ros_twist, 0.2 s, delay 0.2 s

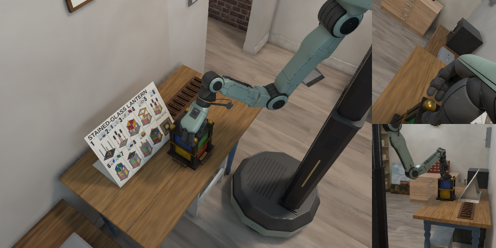R 372 474 222, 0 0 -100, 10 99 0, 30, tips 19 31 148, 31 81 150, 8 81 149, -13 49 80. Base. Camera -16 1113 1285, 34 -51 -79, -82 -57 1

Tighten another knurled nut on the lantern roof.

twist: {linear: {x: -0.002, y: 0.000, z: 0.001}, angular: {x: 0.00, y: 0.00, z: 0.00}}
gripper: {position: 0.028}
thumb: {thumb_x: 0.000, thumb_y: 0.008, thumb_z: 0.000}
index: {index_x: 0.000, index_y: -0.012, index_z: 0.001}
middle: {middle_x: 0.001, middle_y: -0.013, middle_z: 0.000}
ring: {ring_x: 0.000, ring_y: 0.000, ring_z: 0.000}
cmd_vel: {linear: {x: 0.000, y: 0.000}, angular: {z: 0.00}}
